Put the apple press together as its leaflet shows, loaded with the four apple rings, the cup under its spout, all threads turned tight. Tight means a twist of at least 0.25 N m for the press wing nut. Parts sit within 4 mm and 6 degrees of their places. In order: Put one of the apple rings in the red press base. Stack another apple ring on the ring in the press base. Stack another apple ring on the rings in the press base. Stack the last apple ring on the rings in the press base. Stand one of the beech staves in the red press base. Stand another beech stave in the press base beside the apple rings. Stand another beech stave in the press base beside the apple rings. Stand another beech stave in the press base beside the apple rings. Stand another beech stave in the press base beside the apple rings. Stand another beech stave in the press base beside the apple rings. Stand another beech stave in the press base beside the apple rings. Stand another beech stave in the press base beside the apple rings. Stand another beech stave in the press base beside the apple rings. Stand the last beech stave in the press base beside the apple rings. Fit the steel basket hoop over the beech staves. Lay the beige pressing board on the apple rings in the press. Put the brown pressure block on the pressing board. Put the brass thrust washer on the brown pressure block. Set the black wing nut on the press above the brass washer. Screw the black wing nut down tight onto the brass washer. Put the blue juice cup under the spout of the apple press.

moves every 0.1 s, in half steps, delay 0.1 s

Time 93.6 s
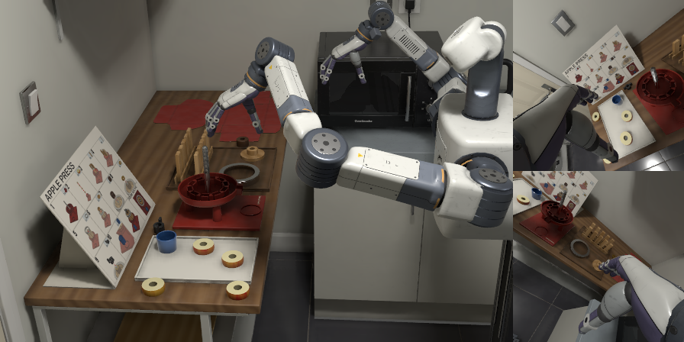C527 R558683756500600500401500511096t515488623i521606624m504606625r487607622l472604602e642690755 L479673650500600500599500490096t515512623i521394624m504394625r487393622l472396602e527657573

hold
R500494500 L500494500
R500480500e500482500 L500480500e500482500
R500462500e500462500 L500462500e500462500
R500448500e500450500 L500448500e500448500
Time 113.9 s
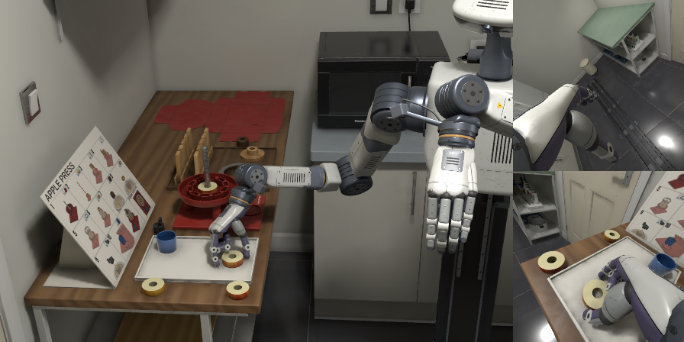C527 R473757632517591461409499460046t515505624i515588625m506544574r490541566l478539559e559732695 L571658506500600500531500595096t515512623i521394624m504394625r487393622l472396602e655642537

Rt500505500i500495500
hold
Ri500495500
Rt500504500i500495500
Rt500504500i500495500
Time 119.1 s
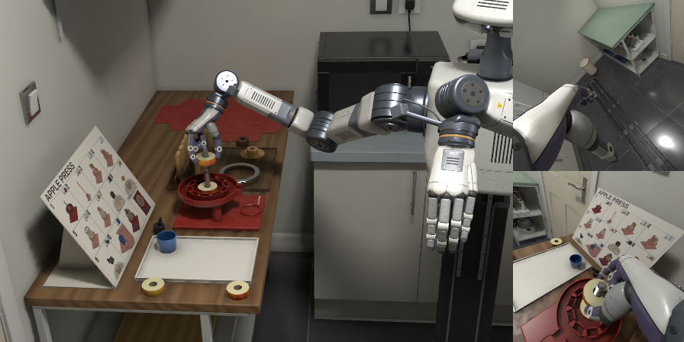C527 R454719697514592462409497460034t515513624i515578626m506545562r490542556l478542551e542708712 L571658506500600500531500595096t515512623i521394624m504394625r487393622l472396602e655642537

R500578500
R500566500
R500546500
R500532500
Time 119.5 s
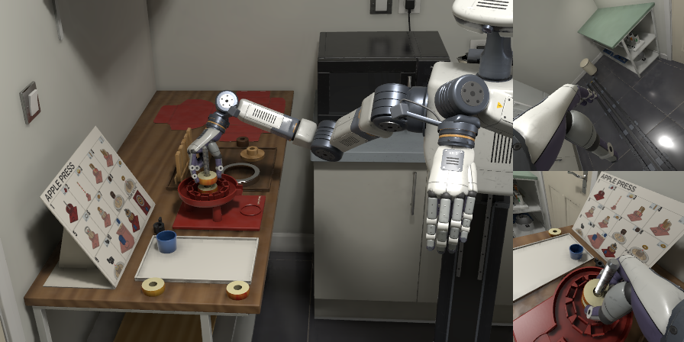C527 R454732697514592462409497459034t515513624i515578626m506545562r490542556l478542551e545713710 L571658506500600500531500595096t515512623i521394624m504394625r487393622l472396602e655642537

R500516500
hold
hold
Rt501512499i500489498
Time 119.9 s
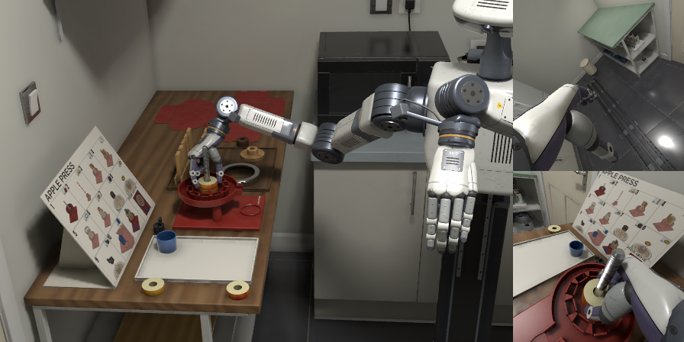C527 R454734697514592462409497460034t515513624i515578626m506545562r490542556l478542551e545713709 L571658506500600500531500595096t515512623i521394624m504394625r487393622l472396602e655642537

Rt500504500i500496500
Rt500499500i500501500
Rt500497500i501503500
Rt500496500i501504500
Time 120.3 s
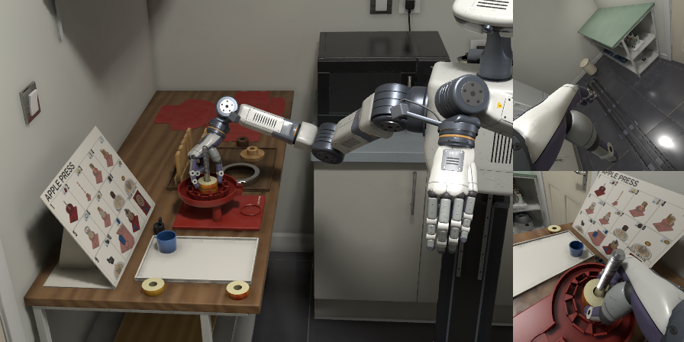C527 R454734697514592462409497460037t515511624i515580626m506545562r490542556l478542551e545713709 L571658506500600500531500595096t515512623i521394624m504394625r487393622l472396602e655642537

hold
Rt500499500i500503500m500500501r500500501l500500501
Rm500499506r500500503l501498503
Rr500499503l500499503
Rm500500506r500498507l501498505
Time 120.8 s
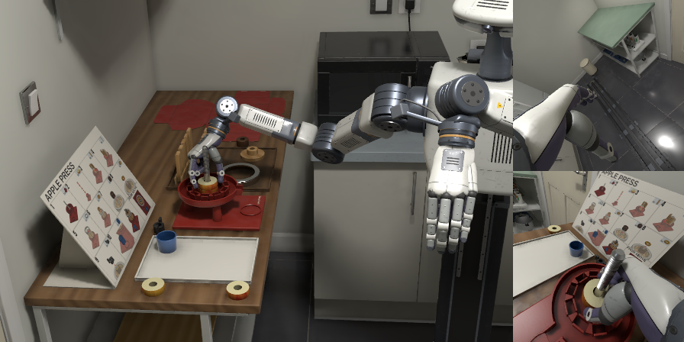C527 R454734697514592462409497460041t515509624i516584626m506544566r490542558l478541553e545713709 L571658506500600500531500595096t515512623i521394624m504394625r487393622l472396602e655642537

R500498500m500500506
R500482500m500500506r500500504l500500503
R500462500r500500502l500500502
R500432500r500500502l500500502
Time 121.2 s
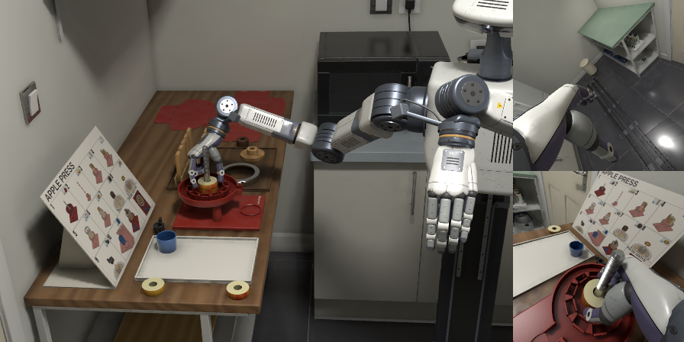C527 R454732697513592462409497460041t515509624i516584625m506544573r490540564l478540557e545712710 L571658506500600500531500595096t515512623i521394624m504394625r487393622l472396602e655642537

R500408500l501499502
R498400494
R494410482t500496500i500504500
R487440460499502498500
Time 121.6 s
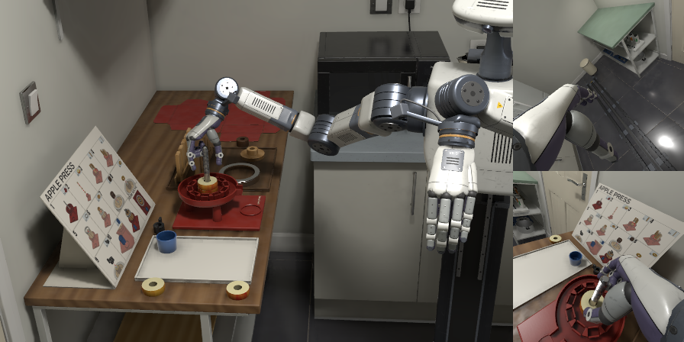C527 R454715696513592463409497460041t515509624i516584625m506544574r490540566l479539559e541705713 L571658506500600500531500595096t515512623i521394624m504394625r487393622l472396602e655642537

R480474437499506498500t500497500
R471510416499508498500
R468534403500508500500
R465548396499508498500
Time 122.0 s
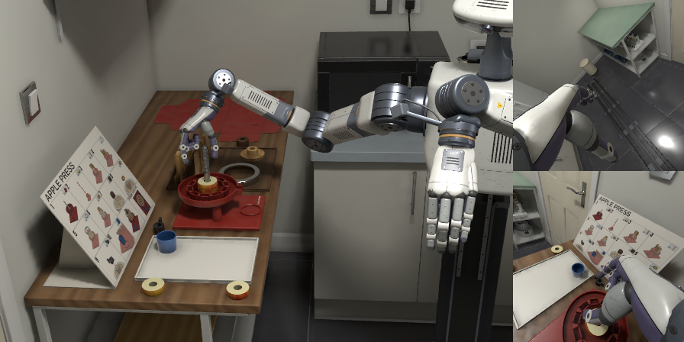C527 R450711683513591462407498463046t515505624i516588625m506544574r490540566l479539559e537707710 L571658506500600500531500595096t515512623i521394624m504394625r487393622l472396602e655642537

R464550394499508498500
R464550394499510498500
R465548396500510500500
R465548396500510500500
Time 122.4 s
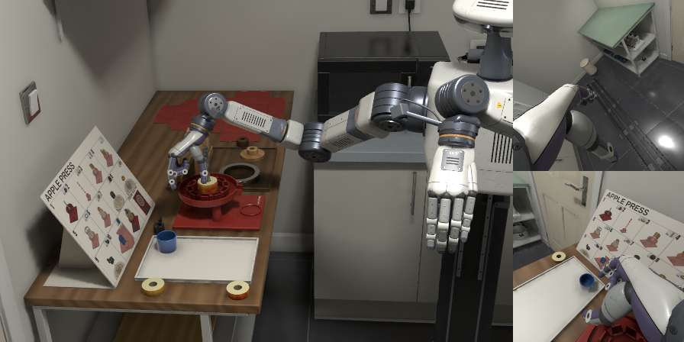C527 R443721662512591461405499469046t515505624i516588625m506544574r490540566l479539559e533712703 L571658506500600500531500595096t515512623i521394624m504394625r487393622l472396602e655642537

R465548396500508500500
R465550396500508500500
R467550394498510501500
R465550393498510501500
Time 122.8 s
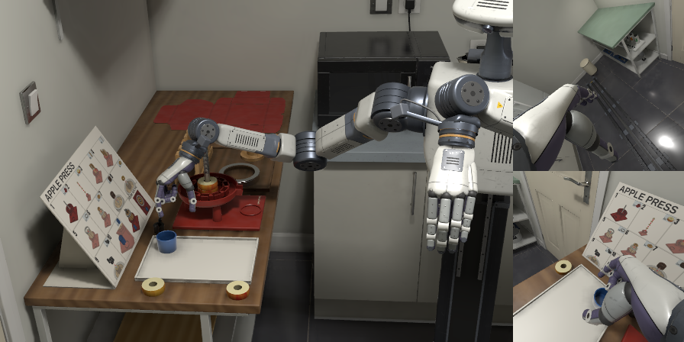C527 R436731642510591460403499474046t515505624i516588625m506544574r490540566l479539559e526714694 L571658506500600500531500595096t515512623i521394624m504394625r487393622l472396602e655642537

R465548396499510498500
R464550394499508498500
R465548398500510500500e462498444
R468544406500508500500
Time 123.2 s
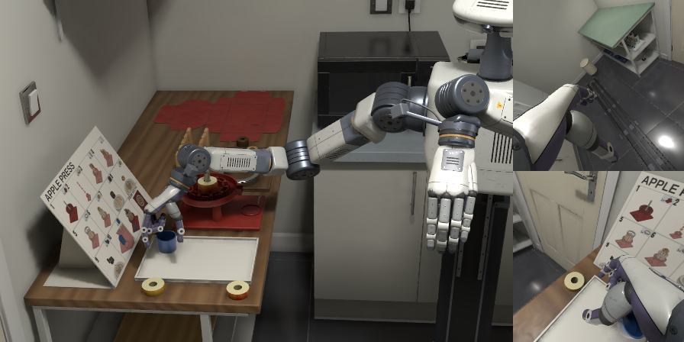C527 R429740621508591459402500480046t515505624i516588625m506544574r490540566l479539559e519715683 L571658506500600500531500595096t515512623i521394624m504394625r487393622l472396602e655642537

R475536421500508500500
R484528447
R491520469
R496510488
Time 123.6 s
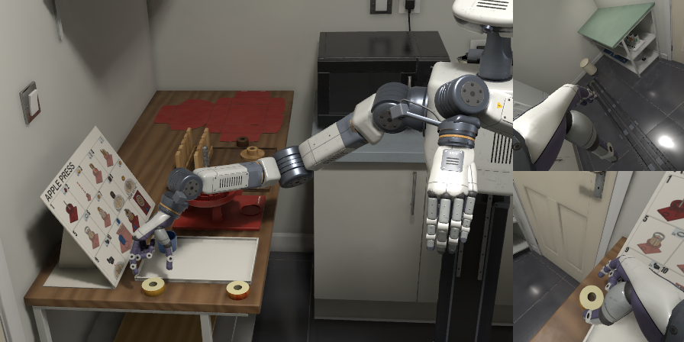C527 R424747607507591459401500484046t515505624i516588625m506544574r490540566l479539559e515715675 L571658506500600500531500595096t515512623i521394624m504394625r487393622l472396602e655642537

R498504497
hold
hold
hold
R500512503
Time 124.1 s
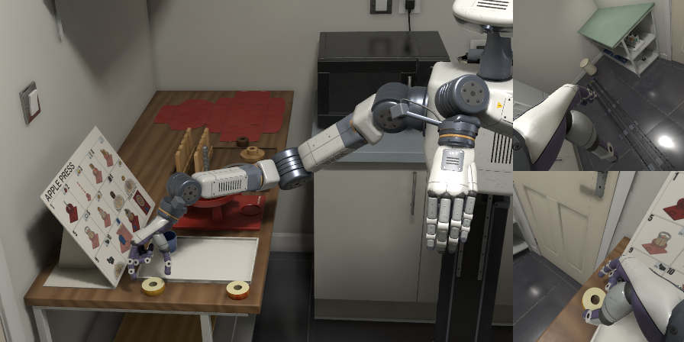C527 R424748606507591459401500484046t515505624i516588625m506544574r490540566l479539559e514715674 L571658506500600500531500595096t515512623i521394624m504394625r487393622l472396602e655642537

R498526504
R500540503
R498542501
R500536500500502500500
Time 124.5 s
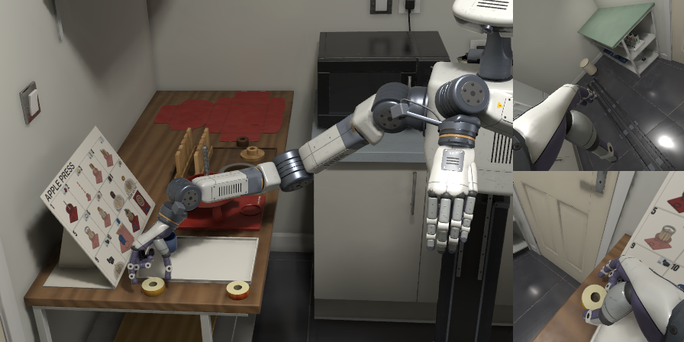C527 R424754607507591459401500484046t515505624i516588625m506544574r490540566l479539559e515716673 L571658506500600500531500595096t515512623i521394624m504394625r487393622l472396602e655642537

R500526500
R500512500
hold
hold
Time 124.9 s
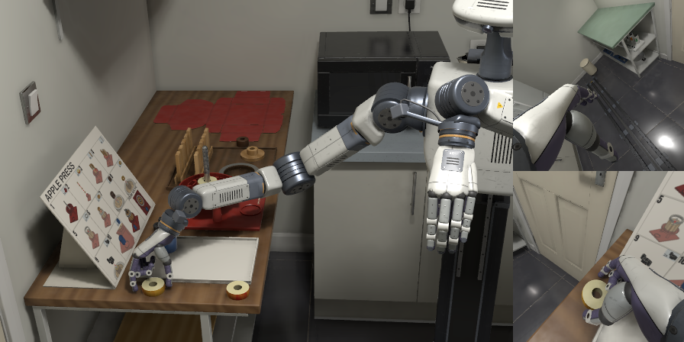C527 R424758607506591459401500485046t515505624i516588625m506544574r490540566l479539559e516717673 L571658506500600500531500595096t515512623i521394624m504394625r487393622l472396602e655642537

Rt500505500i500495500
hold
Rt500505500
Rt500504500i500495500
Rt500504500
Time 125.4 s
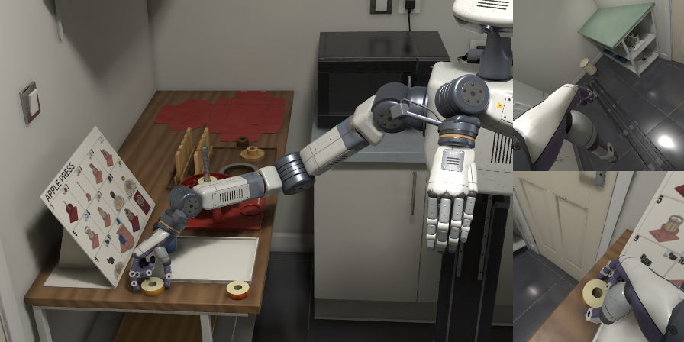C527 R424757607506591459401500485038t515510624i516583625m506544574r490540566l479539559e516717673 L571658506500600500531500595096t515512623i521394624m504394625r487393622l472396602e655642537

Ri499495500
Rt500499500i499500500
Rt500504500i500495500m500500499
Rt500510499i501489499m500500497r500500497l500500498
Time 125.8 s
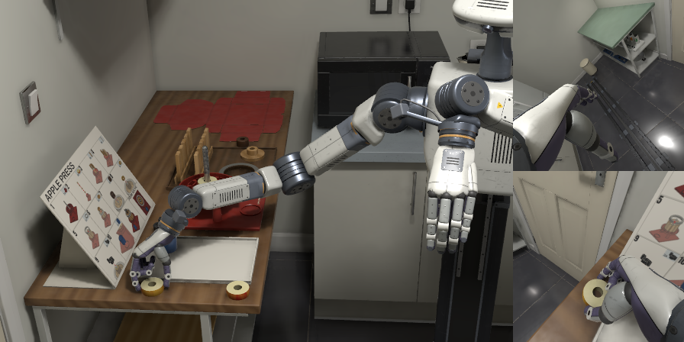C527 R424757607506591459401500485036t515511624i515580626m506544574r490540566l479539559e516717673 L571658506500600500531500595096t515512623i521394624m504394625r487393622l472396602e655642537

Rt501515499i502485498l501500497
Ri501487498m500500497r500500497
Rt501516498i501485498m500500497r500500497l501501497
Rm500500497
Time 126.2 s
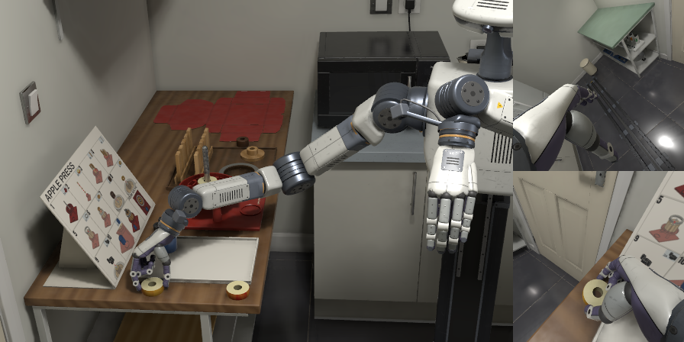C527 R424757607506591459401500485033t515513625i515578625m506544570r490540562l479539556e516717673 L571658506500600500531500595096t515512623i521394624m504394625r487393622l472396602e655642537

Rm500500497r500500497l500500498
Rm500500497r500501497l500500498
R500498500
R501480502m500500497r500501497l500501498
R503460508
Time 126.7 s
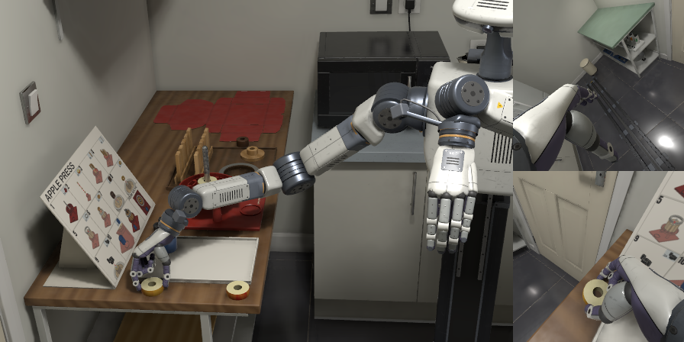C527 R424757607506591459401500485032t516514624i515578625m506544566r490541559l479540553e516717673 L571658506500600500531500595096t515512623i521394624m504394625r487393622l472396602e655642537

R509440528
R518432552m500501498r500501499l500501499
R525432574
R529438586
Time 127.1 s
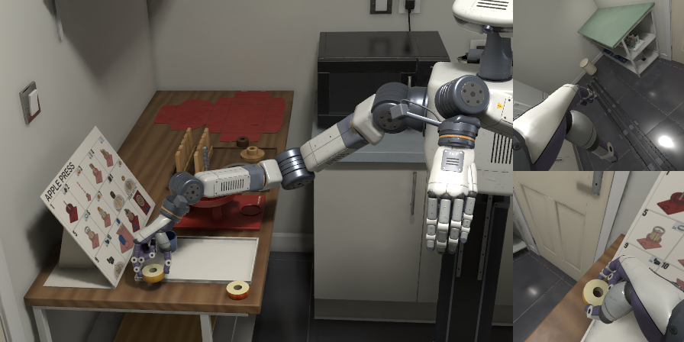C527 R426746614506591459401500485033t516514624i515578625m506545564r490542557l478541552e518715681 L571658506500600500531500595096t515512623i521394624m504394625r487393622l472396602e655642537

R530444591r500501499l500501499
R531442592
R532442594
R532442594e532490551
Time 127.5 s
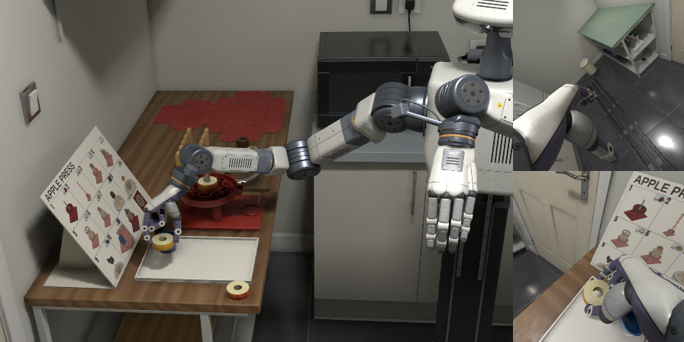C527 R432734631506591458401499485033t516514624i515578625m506545563r490543556l478542551e525715692 L571658506500600500531500595096t515512623i521394624m504394625r487393622l472396602e655642537

R532444594e529488548
R532444594e529488544
R531444592e527488538
R531442592
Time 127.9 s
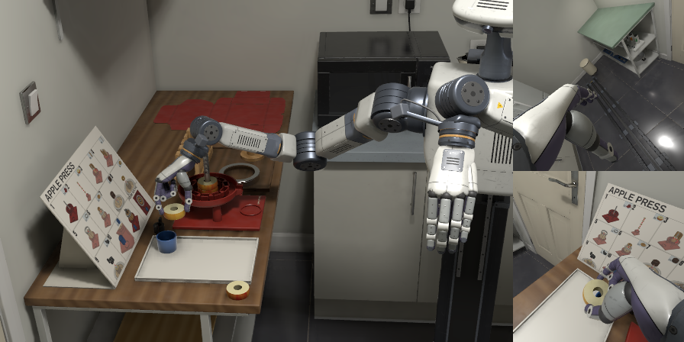C527 R438723649506591458401500485033t516514624i515578625m506545563r490543556l478542551e531713700 L571658506500600500531500595096t515512623i521394624m504394625r487393622l472396602e655642537

R531442592
R531442592
R531444592
R531444592
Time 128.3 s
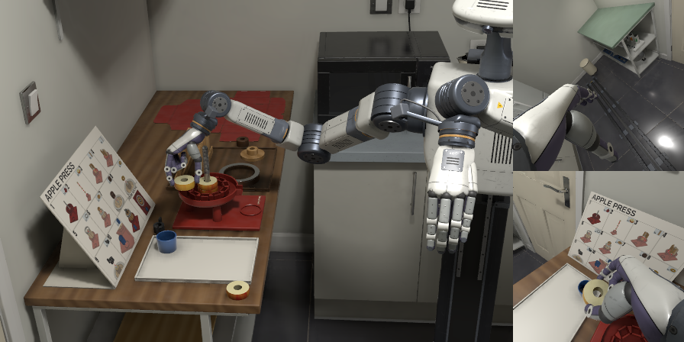C527 R444711667506591458401500485033t516514624i515578625m506545563r490543556l478542551e535710706 L571658506500600500531500595096t515512623i521394624m504394625r487393622l472396602e655642537

R531442592
R530442591
R528446585
R526454576
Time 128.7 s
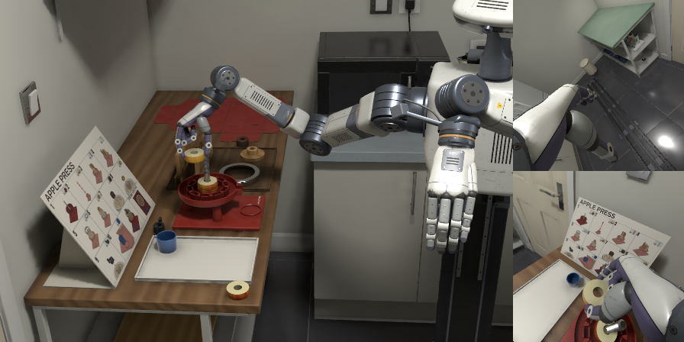C527 R450700685506591458401500485033t516514624i515578625m506545563r490543556l478542551e537705712 L571658506500600500531500595096t515512623i521394624m504394625r487393622l472396602e655642537

R521474560
R514496545
R507516525
R504526512
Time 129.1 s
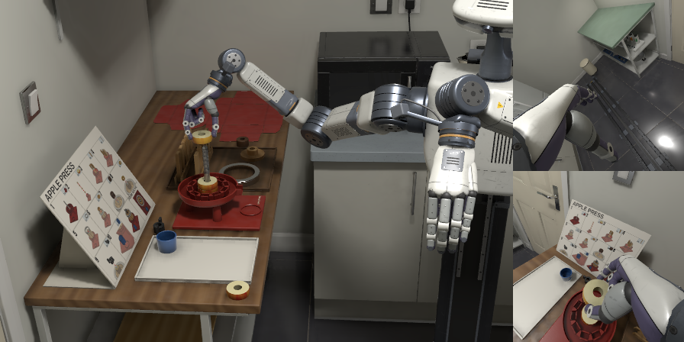C527 R454696696506591458401500485033t516514624i515578625m506545563r490543556l478542551e539703714 L571658506500600500531500595096t515512623i521394624m504394625r487393622l472396602e655642537

R502522503
R500510500
hold
hold
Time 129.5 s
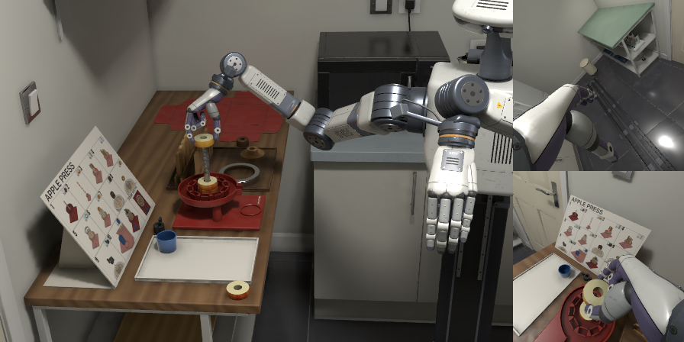C527 R454699697506591458401500485033t516514624i515578625m506545563r490543556l478542551e540704714 L571658506500600500531500595096t515512623i521394624m504394625r487393622l472396602e655642537

R503504498502500503500
R504508495505500506500
R504516495505500506500
R502522499
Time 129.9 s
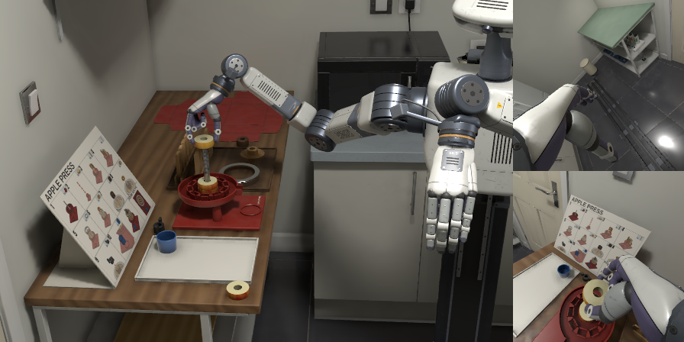C527 R454701697504592461401497485033t516514624i515578625m506545563r490543556l478542551e542706714 L571658506500600500531500595096t515512623i521394624m504394625r487393622l472396602e655642537

R501536502
R498552501
R500574500
R500586500
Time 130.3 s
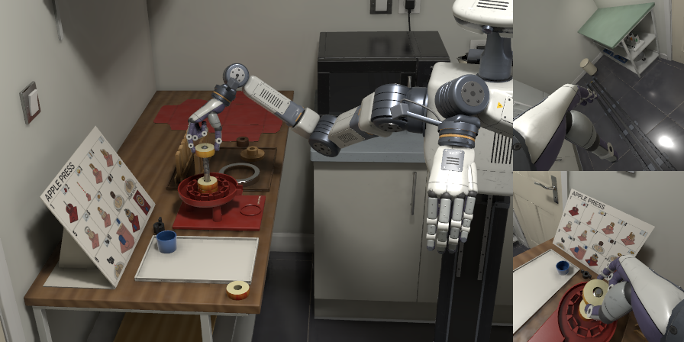C527 R454710697503592461401497485033t516514624i515578625m506545563r490543556l478542551e545710712 L571658506500600500531500595096t515512623i521394624m504394625r487393622l472396602e655642537

R500590500
R500580500
R500560500
R500538500
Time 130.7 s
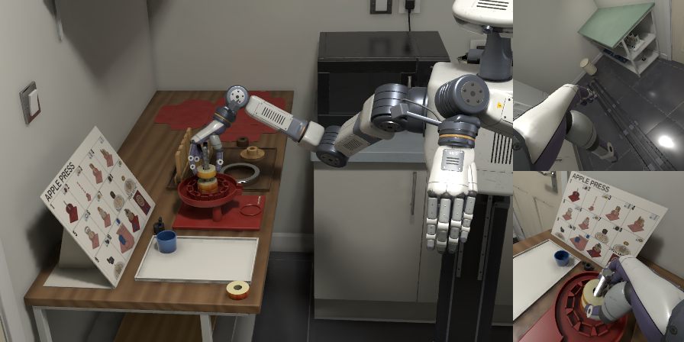C527 R454726697504592461401497485033t516514624i515578625m506545563r490543556l478542551e549717708 L571658506500600500531500595096t515512623i521394624m504394625r487393622l472396602e655642537

R500518500
hold
hold
hold
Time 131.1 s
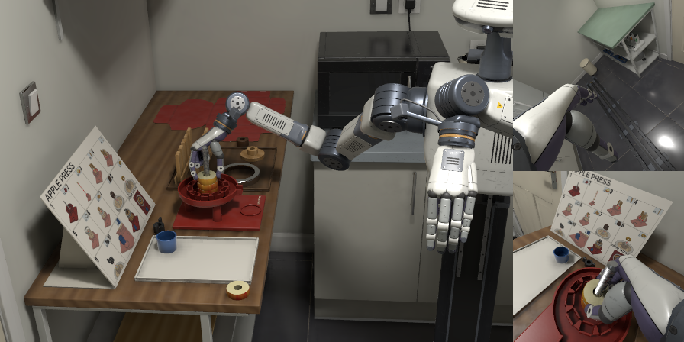C527 R454729697503592461401497485033t516514624i515578625m506545563r490543556l478542551e550718708 L571658506500600500531500595096t515512623i521394624m504394625r487393622l472396602e655642537

Rt500507499i501492499
Rt500501500i500499500
Rt500498500i500502500
Rt500496500i500504500
Rt500496500i500504500
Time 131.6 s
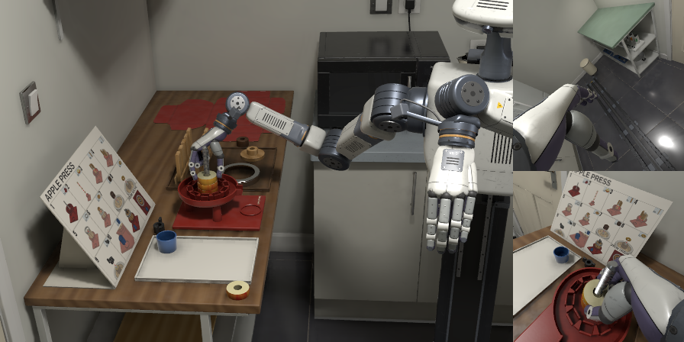C527 R454728697503592461401497485037t515512624i515581626m506545563r490543556l478542551e550718708 L571658506500600500531500595096t515512623i521394624m504394625r487393622l472396602e655642537

hold
Rt500499500i500502500m500499505r500498503l500499501
Rm500498507r500498506l501497503
Rm500498508r500498506l501498506
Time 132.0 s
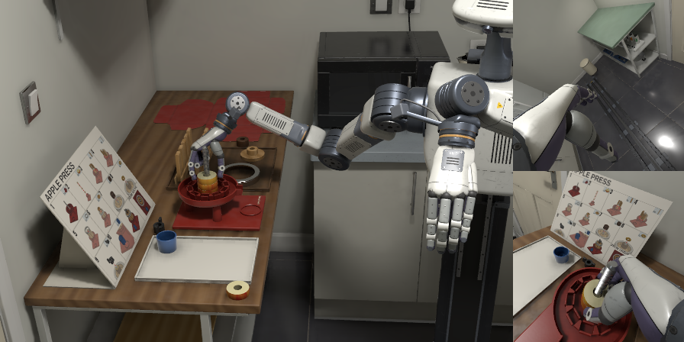C527 R454728697503592461401497485040t515509624i515584626m506544567r490541559l478541552e550718708 L571658506500600500531500595096t515512623i521394624m504394625r487393622l472396602e655642537

Rm500500506r500500503l501499504
R500492500m500501504r500500502l500500502
R500474500m500501503r500500502l500500502
R500446500r500499503
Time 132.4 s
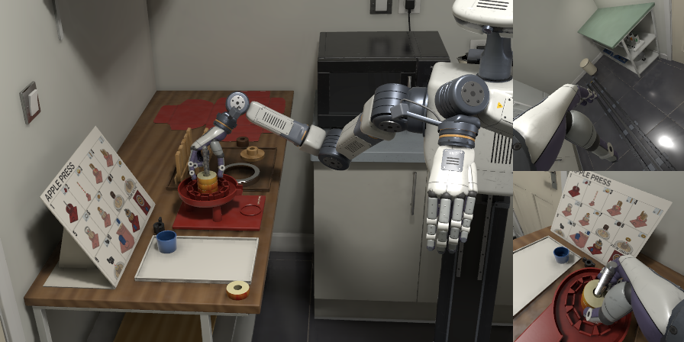C527 R454727697503592461401497485040t515509624i515584626m506544573r490540563l478540556e549717708 L571658506500600500531500595096t515512623i521394624m504394625r487393622l472396602e655642537

R500420500r500500502
R502406496r500500502l500500502
R503402490
R506420475t500496500i500504500
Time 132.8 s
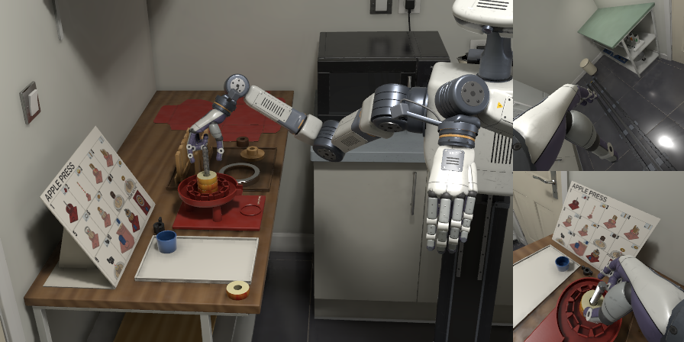C527 R455710696503592461401497485040t515509624i515584626m506544574r490540565l478540559e545710712 L571658506500600500531500595096t515512623i521394624m504394625r487393622l472396602e655642537

R511452451
R517490427499500498500
R522520407
R523538399
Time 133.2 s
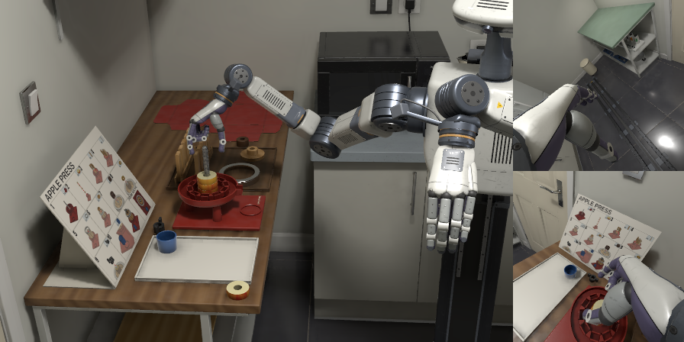C527 R457705684504592461401497485046t515505624i515588626m506544574r490540566l478540559e544712711 L571658506500600500531500595096t515512623i521394624m504394625r487393622l472396602e655642537

R524546393
R525548392499498498500
R525548392
R524546393497500500500
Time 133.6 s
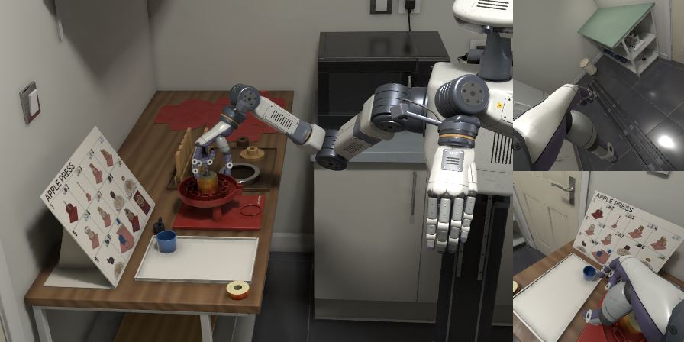C527 R462714663505592461401498484046t515505624i515588626m506544574r490540566l478540559e548719706 L571658506500600500531500595096t515512623i521394624m504394625r487393622l472396602e655642537

R524546393497500500500
R525548392
R527548394499500498500
R525546395499500498500
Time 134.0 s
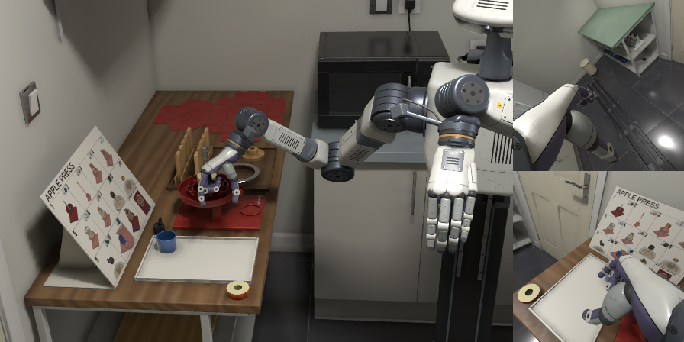C527 R467724641505591460401498485046t515505624i515588626m506544574r490540566l478540559e549726699 L571658506500600500531500595096t515512623i521394624m504394625r487393622l472396602e655642537

R525546395499500498500
R525546395499500498500
R525548395
R525546395499500498500
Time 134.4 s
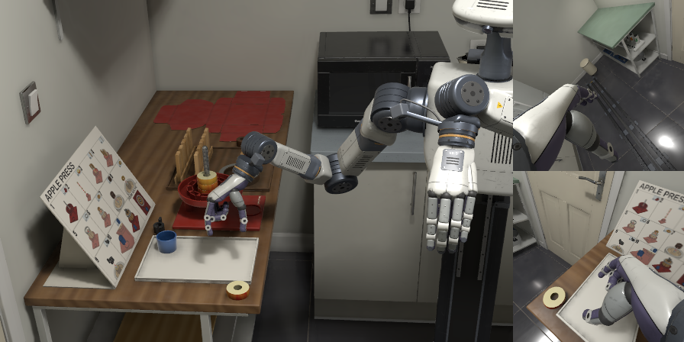C527 R472733620506591459401499485046t515505624i515588626m506544574r490540566l478540559e549731691 L571658506500600500531500595096t515512623i521394624m504394625r487393622l472396602e655642537

R523544399
R520542411
R516544432
R510542457
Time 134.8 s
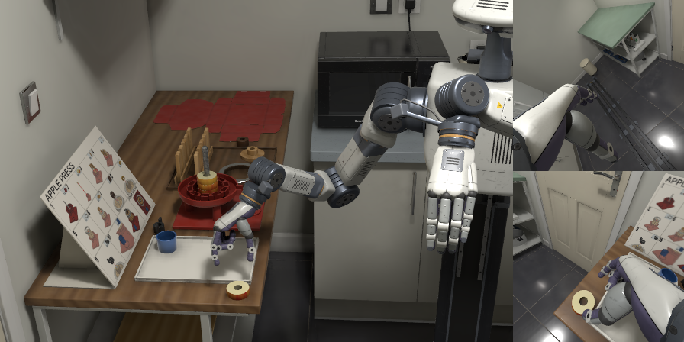C527 R476742603506591459401500485046t515505624i515588626m506544574r490540566l478540559e548736682 L571658506500600500531500595096t515512623i521394624m504394625r487393622l472396602e655642537

R505538481
R502530496
hold
hold
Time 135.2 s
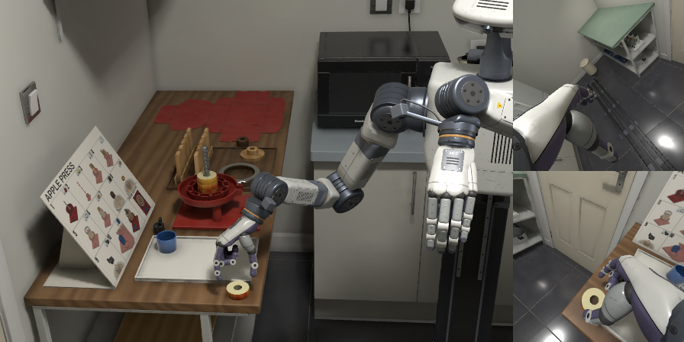C527 R477748600506591459401500485046t515505624i515588626m506544574r490540566l478540559e550737681 L571658506500600500531500595096t515512623i521394624m504394625r487393622l472396602e655642537

hold
R500514500
R498528501499500498500
R500540503
R500542500
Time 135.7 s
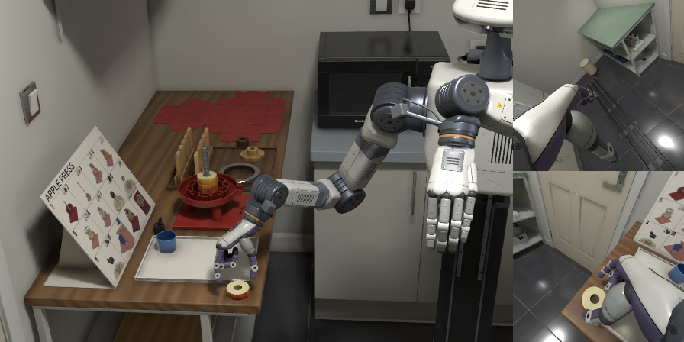C527 R477751601507591458401500485046t515505624i515588626m506544574r490540566l478540559e552738681 L571658506500600500531500595096t515512623i521394624m504394625r487393622l472396602e655642537

R500536500
R500528500
R500514500
hold
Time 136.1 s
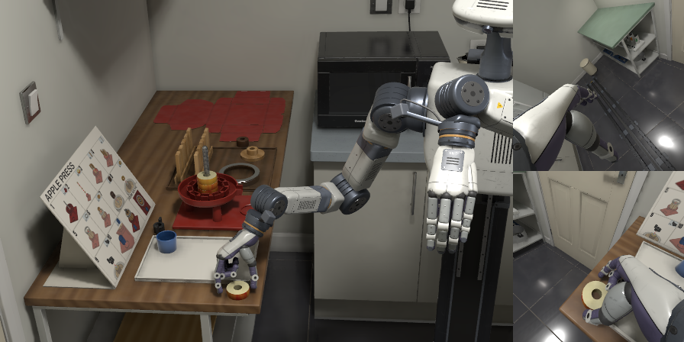C527 R477757601507591458401500484046t515505624i515588626m506544574r490540566l478540559e555739681 L571658506500600500531500595096t515512623i521394624m504394625r487393622l472396602e655642537

R500500500
Rt500505500i500496500
hold
Rt500505500i500496500
Rt500504500i500495500
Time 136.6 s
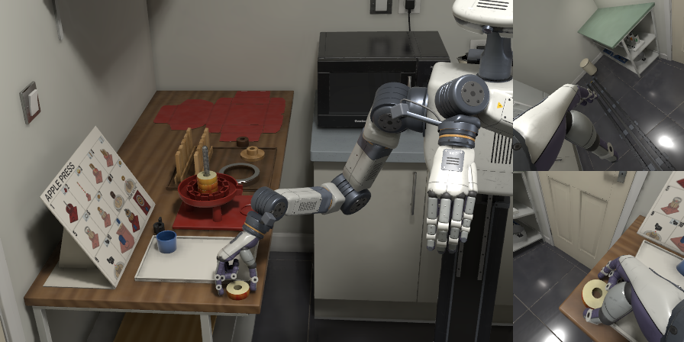C527 R477758601507591458401500485040t515509624i515584626m506544574r490540566l478540559e555739681 L571658506500600500531500595096t515512623i521394624m504394625r487393622l472396602e655642537

Rt500504500
Rt500504500i500495500
Rt500499500i500499500
Rt500505500i501494500m500500499
Rt500510499i501489499m500500497r500500497l501500498
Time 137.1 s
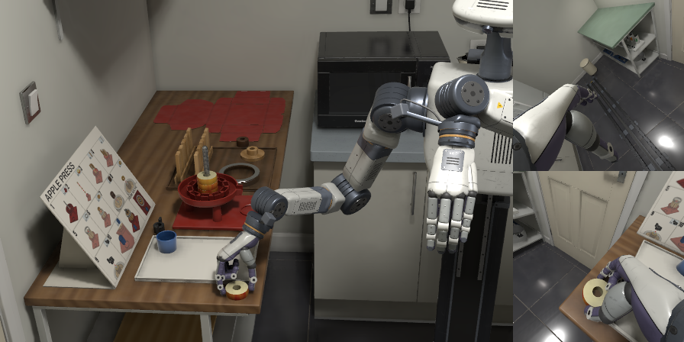C527 R477758601507591458401500485037t515511624i515581626m506544574r490540566l478540559e555739681 L571658506500600500531500595096t515512623i521394624m504394625r487393622l472396602e655642537

Rt500515498i501486498
Rm500500497l501501497
Rt501516498i501485498m500500497r500500497
Rm500500497l500500498
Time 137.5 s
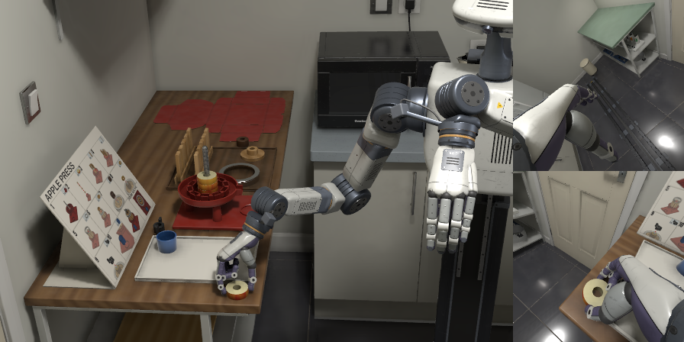C527 R477758601507591458401500485033t515513624i515579625m506544570r490540562l479540556e555739681 L571658506500600500531500595096t515512623i521394624m504394625r487393622l472396602e655642537

Rm500500497r500500497l500500498
Rm500500497r500500497l500500498
hold
R499492506m500500497r500501497l500501498
R499476511e491490515
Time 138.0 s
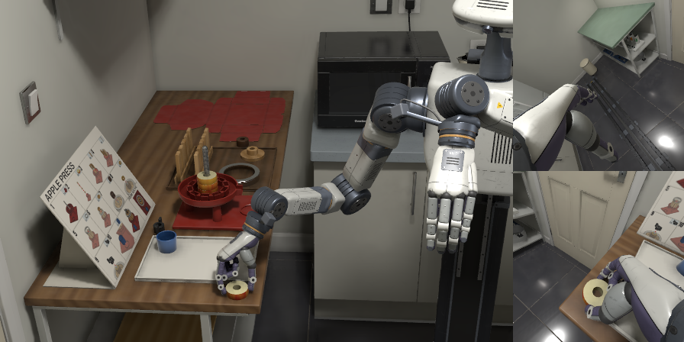C527 R477758601507591458401500485033t515513624i515578625m506544566r491540559l479540554e555738681 L571658506500600500531500595096t515512623i521394624m504394625r487393622l472396602e655642537

R493460530m500500497l500501498
R487450555m500501498r499501499l500501498
R481446577
R478442590
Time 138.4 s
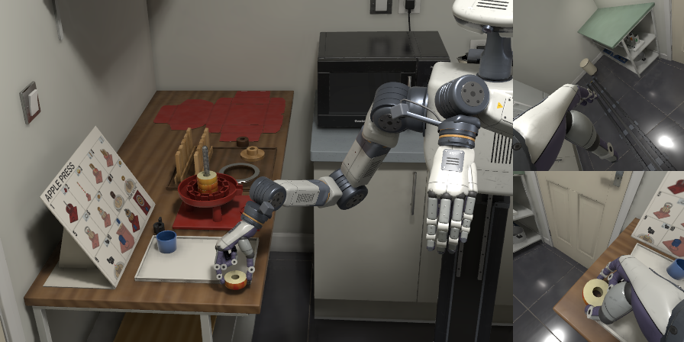C527 R475750608507591458401500485034t515513624i515578625m506545563r490541557l478542551e553734688 L571658506500600500531500595096t515512623i521394624m504394625r487393622l472396602e655642537

R478440596r500502499
R478440596
R476438597
R476438594
